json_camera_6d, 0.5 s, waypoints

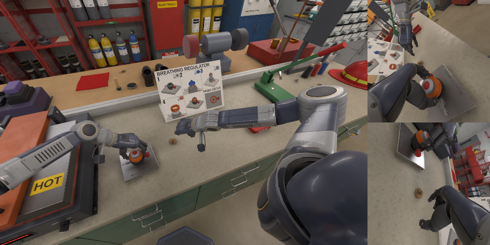R 7 64 739, 6 34 94, -98 -14 11, 36, tips 15 12 125, 15 81 125, 6 44 74, -10 40 66, -21 39 60. L -219 146 646, 0 68 74, -92 30 -27, 53, tips 15 -13 124, 23 -80 125, 6 -80 125, -10 -42 56, -22 -42 51. Base. Head -22 47. Camera 654, 0 -68 -73
{"right": {"position": [0.007, 0.064, 0.739], "rotation": [-0.168, 0.929, -0.331, -0.984, -0.138, 0.113], "gripper": 0.036, "thumb": [0.015, 0.012, 0.125], "index": [0.015, 0.081, 0.125], "middle": [0.006, 0.044, 0.074], "ring": [-0.010, 0.040, 0.066], "little": [-0.021, 0.039, 0.060]}, "left": {"position": [-0.219, 0.146, 0.646], "rotation": [0.401, 0.674, -0.621, -0.916, 0.296, -0.271], "gripper": 0.053, "thumb": [0.015, -0.013, 0.124], "index": [0.023, -0.080, 0.125], "middle": [0.006, -0.080, 0.125], "ring": [-0.010, -0.042, 0.056], "little": [-0.022, -0.042, 0.051]}, "base": [0.000, 0.000, 0.000], "head": [-0.385, 0.822]}

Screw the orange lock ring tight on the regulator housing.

{"right": {"position": [0.007, 0.064, 0.739], "rotation": [-0.168, 0.929, -0.331, -0.984, -0.138, 0.113], "gripper": 0.036, "thumb": [0.016, 0.012, 0.125], "index": [0.015, 0.081, 0.125], "middle": [0.006, 0.044, 0.074], "ring": [-0.010, 0.040, 0.066], "little": [-0.021, 0.039, 0.059]}, "left": {"position": [-0.218, 0.146, 0.645], "rotation": [0.091, 0.732, -0.675, -0.996, 0.070, -0.059], "gripper": 0.037, "thumb": [0.015, -0.034, 0.121], "index": [0.022, -0.068, 0.124], "middle": [0.006, -0.068, 0.123], "ring": [-0.010, -0.042, 0.056], "little": [-0.021, -0.041, 0.051]}, "base": [0.000, 0.000, 0.000], "head": [-0.385, 0.821]}
